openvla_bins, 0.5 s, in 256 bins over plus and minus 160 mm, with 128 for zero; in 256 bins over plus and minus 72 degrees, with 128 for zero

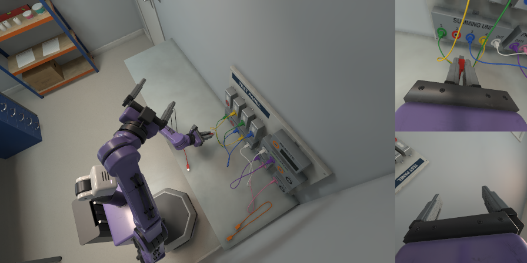R -119 -105 575, 31 -79 54, -74 -55 -39, 94. L 71 20 1198, 82 -17 54, 46 77 -45, 15. Base. Camera 1235, -12 -45 -89

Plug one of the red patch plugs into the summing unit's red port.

128 128 128 128 128 128 255 184 94 168 128 127 128 0 128 128 128
